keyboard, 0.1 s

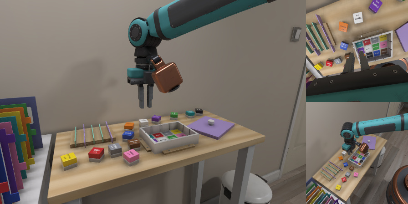R -23 164 567, 0 100 0, 93 0 37, 17. Camera 294, 0 27 96, 100 -1 0

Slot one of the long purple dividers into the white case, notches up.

> a21 f6 w4
